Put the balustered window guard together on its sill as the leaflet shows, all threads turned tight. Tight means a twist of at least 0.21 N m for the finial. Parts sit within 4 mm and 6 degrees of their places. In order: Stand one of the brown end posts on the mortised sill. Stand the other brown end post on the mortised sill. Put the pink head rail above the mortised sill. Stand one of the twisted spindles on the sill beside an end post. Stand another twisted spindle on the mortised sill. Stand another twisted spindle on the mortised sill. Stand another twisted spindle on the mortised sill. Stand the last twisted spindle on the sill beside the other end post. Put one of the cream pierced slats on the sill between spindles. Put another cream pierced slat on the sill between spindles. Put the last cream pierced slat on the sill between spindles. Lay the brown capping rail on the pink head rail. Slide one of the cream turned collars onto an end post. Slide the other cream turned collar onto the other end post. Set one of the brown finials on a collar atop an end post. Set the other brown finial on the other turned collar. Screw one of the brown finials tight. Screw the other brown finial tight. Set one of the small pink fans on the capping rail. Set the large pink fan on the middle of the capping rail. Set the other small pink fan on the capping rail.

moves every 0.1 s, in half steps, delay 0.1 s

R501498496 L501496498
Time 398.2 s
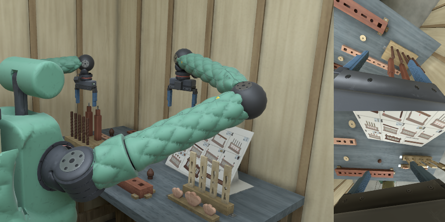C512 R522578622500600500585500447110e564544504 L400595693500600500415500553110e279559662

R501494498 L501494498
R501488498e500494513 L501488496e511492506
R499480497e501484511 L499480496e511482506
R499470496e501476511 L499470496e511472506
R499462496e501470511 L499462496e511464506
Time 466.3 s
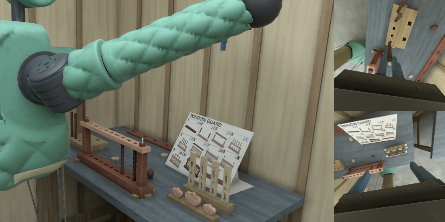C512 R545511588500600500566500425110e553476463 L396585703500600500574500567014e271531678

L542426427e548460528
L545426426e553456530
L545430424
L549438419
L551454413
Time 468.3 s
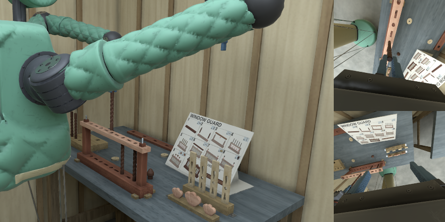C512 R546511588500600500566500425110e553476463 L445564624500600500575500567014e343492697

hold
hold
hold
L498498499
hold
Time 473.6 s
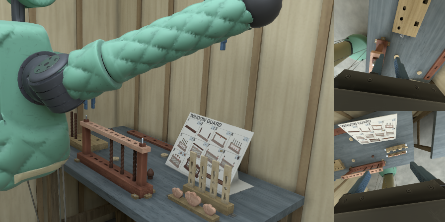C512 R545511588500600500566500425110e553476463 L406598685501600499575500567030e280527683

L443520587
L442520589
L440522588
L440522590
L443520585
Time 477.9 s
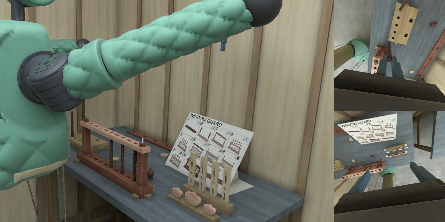C512 R545511588500600500566500425110e553476462 L398572695500600501574499567014e273528679

L547432419
L548434417
L548442415
L552468410498500499500
L556496404e578450531
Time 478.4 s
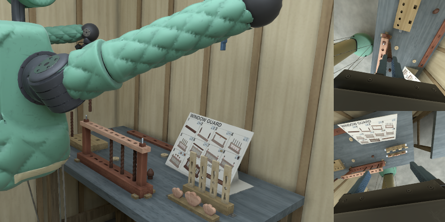C512 R545511588500600500566500425110e553476463 L411554672500600501574500567014e287516686

L556516404e585450529
L556526403e596452529
L550530411
L544528422
L527528448
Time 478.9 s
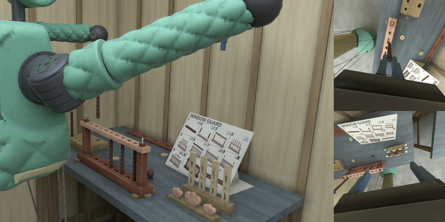C512 R545511588500600500566500425110e553476463 L426559648500600501574500567014e308504693

L512526476
L500514494
L497502497
hold
hold
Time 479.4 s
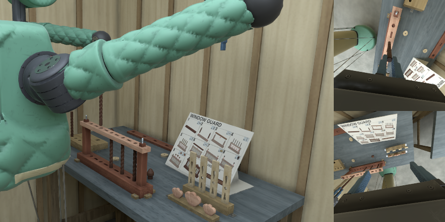C512 R545511588500600500566500425110e552476463 L429564641500600500574500567014e315503695

L501504498
L503512497
L501516496
L499518497
L499524497e511502504
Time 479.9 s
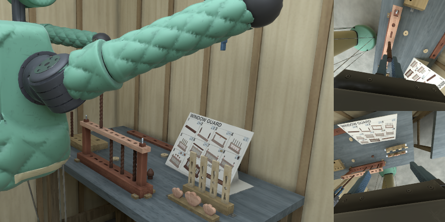C512 R545511588500600500566500425110e553476463 L430567641500600500575500567014e316504696

L499534497
L499554497
L499572497
L499584497
L499584497e522528511
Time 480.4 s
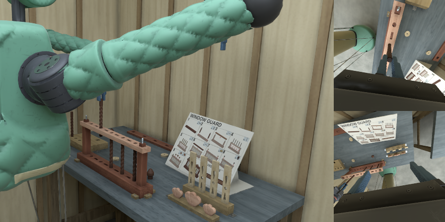C512 R545511588500600500566500425110e553476463 L430582641500600500575500567014e319510698

L499582497
L499582497
L499572497
L499560497
L499542497e519516506
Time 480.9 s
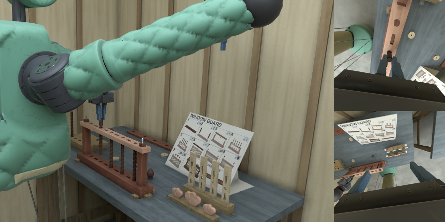C512 R545511588500600500566500425110e552476463 L430603641500600500574500567014e322517699

L499524497e518504504
L499514497
L499510497
L499504497
hold
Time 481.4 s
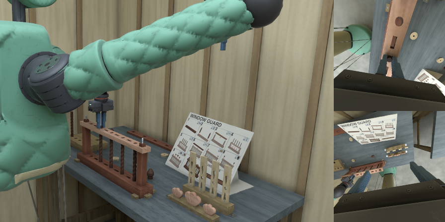C512 R545511588500600500566500425110e552476463 L430611641500600500574500567014e324520700

hold
L499498497500500500516
hold
hold
hold
L499496497
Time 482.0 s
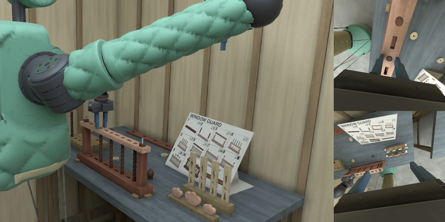C512 R545511588500600500566500425110e552476463 L430611641500600500574500567030e324520700

L499484497
L497470503
L483458526
L465452550
L452456571e409502475
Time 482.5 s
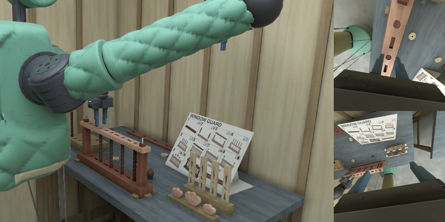C512 R546511588500600500566500425110e552476463 L428606644500600500575500567030e319519699

L444464583
L442472590
L443480591
L443490591
L443500591
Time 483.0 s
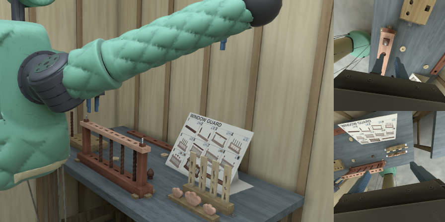C512 R545511588500600500566500425110e553476463 L414597667501600499575500567030e290524689

L441508592
L442512590
L442516590
L442518589
L442518589
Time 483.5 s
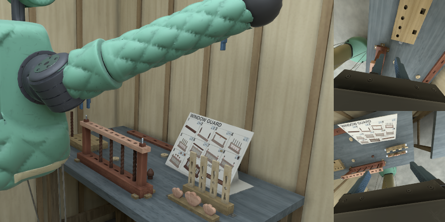C512 R545511588500600500566500425110e553476463 L396601695500600499575500567030e270533677

L441516592
L441516592
L442518590
L444518589
L443518591
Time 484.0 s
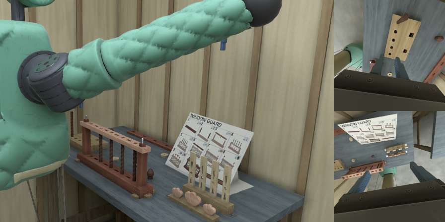C512 R545511588500600500566500425110e553476462 L382606718500600499575500567030e264535673

L449518580
L454520571
L472522541
L491522514
L500514500
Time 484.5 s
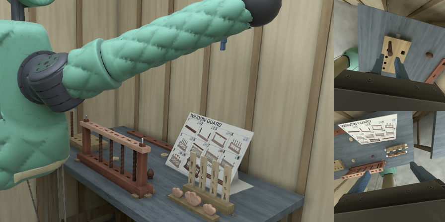C512 R545511588500600500566500425110e553476462 L369612739500600499574500567030e263535672

hold
hold
L499496497
L499498497
L499504497
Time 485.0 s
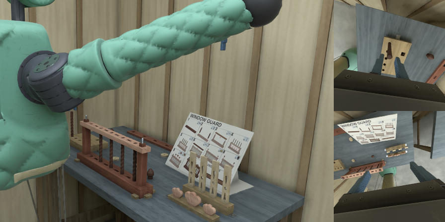C512 R545511588500600500566500425110e553476462 L369615739500600500574500567030e263535672

L501508498
L501510496
L501510496
L499506496
hold
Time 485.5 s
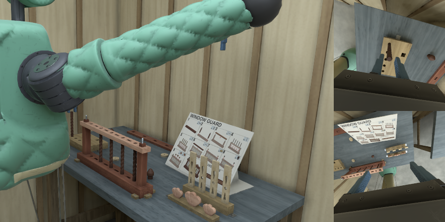C512 R545511588500600500566500425110e553476462 L369618739500600500574500567030e264535672

hold
L499496497500502500470
hold
hold
hold
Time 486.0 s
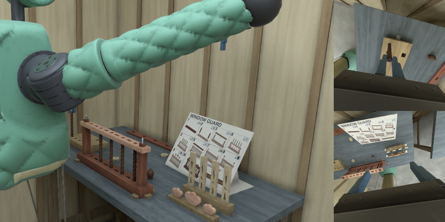C512 R545511588500600500566500425110e553476462 L369618739500600500575500566015e264535672

L501494496
L501484496
L501468496
L502440492
L507418485
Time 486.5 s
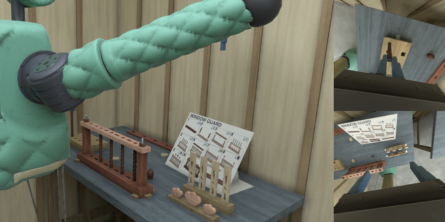C512 R545511588500600500566500425110e553476462 L369614739500600500575500566014e264535672

L519414462
L532420439
L541428425
L545432420
L543436419
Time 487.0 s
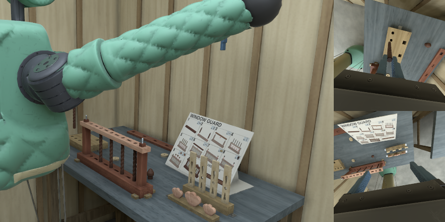C512 R545511588500600500566500425110e553476462 L377593725500600501575500566014e262534671

L543434417
L545434420
L545432418
L545434418
L545436418
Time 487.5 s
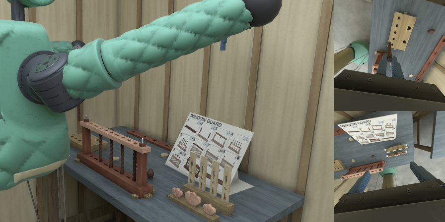C512 R545511588500600500566500425110e553476463 L389576704500600500575500566014e265532674

L545434418
L545434420e548472532
L545434420e552466534
L546436416e560462536
L548448410
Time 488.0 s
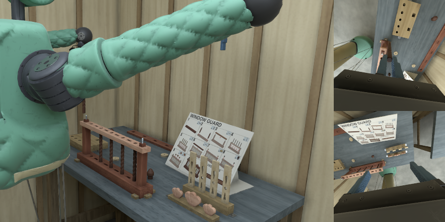C512 R545511588500600500566500425110e553475463 L401559683500600500575500566014e275526680

L551462407
L551482407
L550500411500498500500e575466535
L532530441e550484522
L513552473e524506512
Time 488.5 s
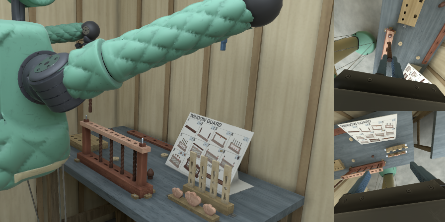C512 R545511588500600500566500425110e553476463 L414554660500600501574500567014e292517689

L501550492e511514506
L497532497e507508504
L499516497
hold
hold
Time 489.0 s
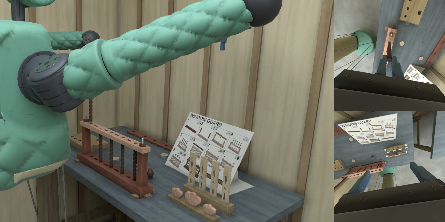C512 R545511588500600500566500425110e553476463 L415564658500600500574500567014e293519690

hold
hold
hold
L497496497
hold
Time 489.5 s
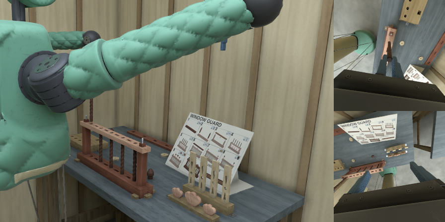C512 R545511588500600500566500425110e553476463 L415564658500600500574500567014e293519690

hold
hold
L499502496498502499500
L499510496499502497500
L499514496
L499516496
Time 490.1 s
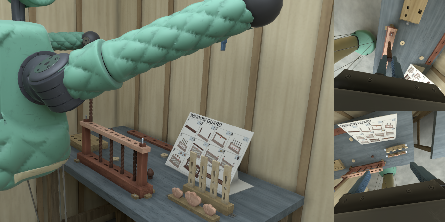C512 R545511588500600500566500425110e553476463 L415566658501600500575500566014e292520690

L499526496
L501538498
L501556498
L499574496
L499580496
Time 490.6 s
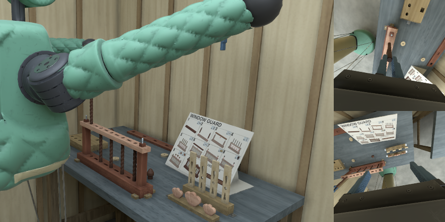C512 R545511588500600500566500425110e553476463 L415576658501600499575500566014e292523690

L499582497e515516507
L499580497e517512507
L499580496
L499572496
L499558497
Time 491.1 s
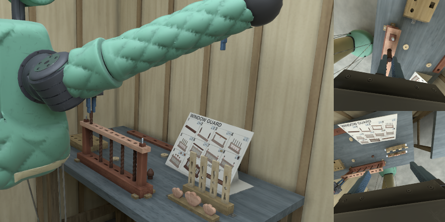C512 R545511588500600500566500425110e553475463 L415599658501600499575500566014e293528691

L499538497
L501522498
L499514497
L499510496
L499504496
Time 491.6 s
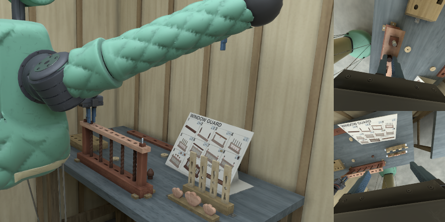C512 R545511588500600500566500425110e553475463 L415610658501600499575500566014e294531691

hold
hold
R499508496500504500500 L501498498500500500516
R497522495500510500500 L501494498
R496546494500520500500 L501484498
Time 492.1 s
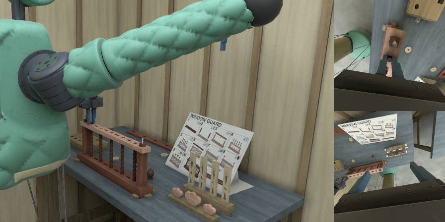C512 R545511588500600500565500424110e553476462 L415611658501600499575500566014e294532691

R494564494500530500500 L502470501
R494574494502534501500e507522504 L508452515
R492580493502536501500e507522504 L516438537e511478504
R492578493500536500500e510524507 L525438559
R491580495500536500460e513524513 L534440578
